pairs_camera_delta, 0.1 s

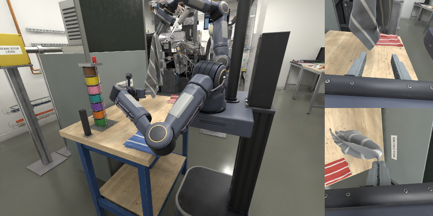R -26 -474 940, -49 68 54, -75 -64 14, 2. L -103 -94 880, 44 -13 89, 90 14 -42, 51. Base. Camera 1247, -3 -93 -37

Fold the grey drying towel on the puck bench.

R: position x=+0 y=+0 z=+0 rotation rx=+0.0 ry=-0.1 rz=+0.1 grip=-2 | L: position x=+19 y=-18 z=+16 rotation rx=-0.9 ry=-0.1 rz=+0.3 grip=-13 | base forward=+0 left=+0 turn_left=+0.0
